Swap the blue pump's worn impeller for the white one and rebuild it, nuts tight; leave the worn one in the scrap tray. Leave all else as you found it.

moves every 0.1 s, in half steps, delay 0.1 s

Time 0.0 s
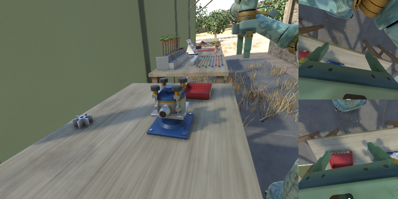C521 R594526419500600500472500404110e623485484 L599511339500600499472499404110e575488280

hold
R503500508 L484500504500498500500
R507500521 L459502512502492500500
R511498535 L428504520502488500500e507498493
R515498546 L403506526500484502500e507492495
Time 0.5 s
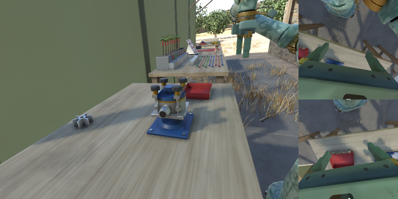C521 R595526422500600500472500404110e624485486 L593512341501600500476500403110e575489279

R518498556 L389508528500480502500
R521500564 L383508531500480502500e495490519
R520500566 L382508533500480502500e492484529
R522498568 L380506534500480502500
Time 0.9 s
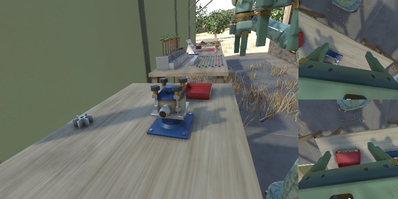C521 R599527435500600500472500404110e634488494 L568514347501600500490500400110e575487280

R521498564 L383506531501480504500
R518500558 L387508528501480504500
R515500546 L406506524500484502500
R511500537 L432504518500490502500
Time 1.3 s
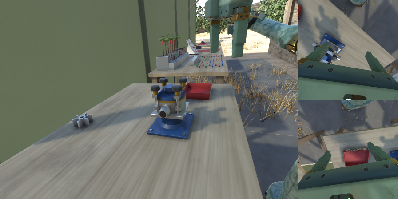C521 R603526448500600500472500404110e646491501 L543516353501600500505500400110e571485290

R507498521 L461502510501494504500
R505498507 L486500504
hold
hold
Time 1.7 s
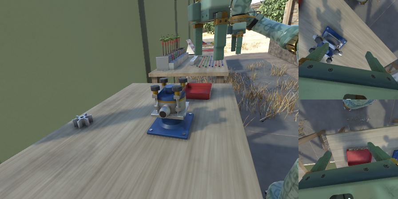C521 R604526452500600500472500404110e651493503 L536516355500600500509500400110e569485296

hold
R500498500
hold
L502496500
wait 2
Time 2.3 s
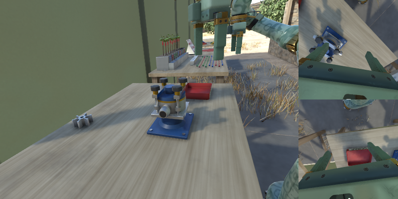C521 R604526453500600500472500404110e651493503 L536516355500600500509500400110e569485296

hold
B501499500
B505496500
B510493500
B514490500
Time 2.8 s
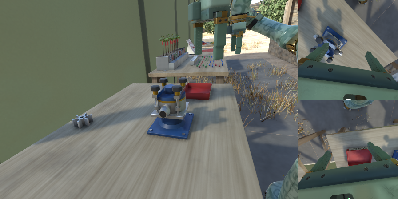C521 R603526453500600500472500404110e650493504 L536516356500600500509500400110e569485297

B517488500
B518488500
B517488500
B515489500
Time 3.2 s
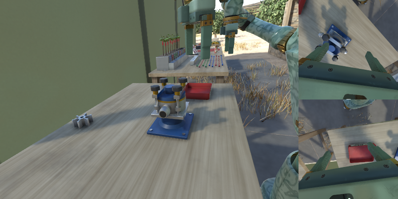C521 R598526460500600500472500404110e645493511 L530516363500600500509500400110e563485304

B512491500
B507495500
hold
hold
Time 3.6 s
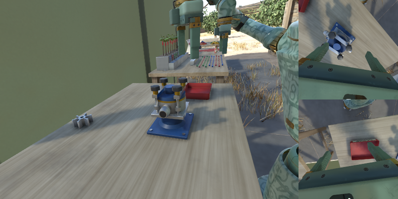C521 R594527466500600500472500404110e641493516 L526516368500600500509500400110e559485309

hold
hold
hold
hold
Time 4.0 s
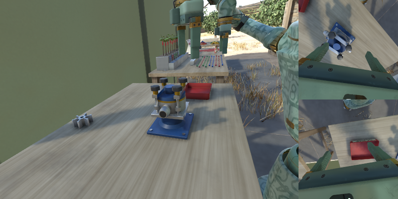C521 R594526465500600500472500404110e641493516 L526516368500600500509500400110e559485309

L498500498500496500481
L480506491500476500500
L461518483500452500460
L459542482500430498467
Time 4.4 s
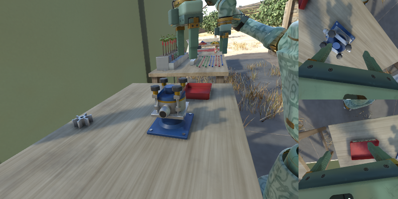C521 R594526465500600500472500404110e641493516 L523517367500600500522500402076e558486309

L468560486500420498476
L482558490500432500500
L493544497500452502500
L500524500500474502500
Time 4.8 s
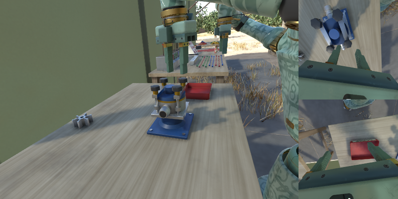C521 R594526465500600500472500404110e641493516 L517528364501600500564499423044e555493307

L502506500
hold
hold
L502518500502516498500
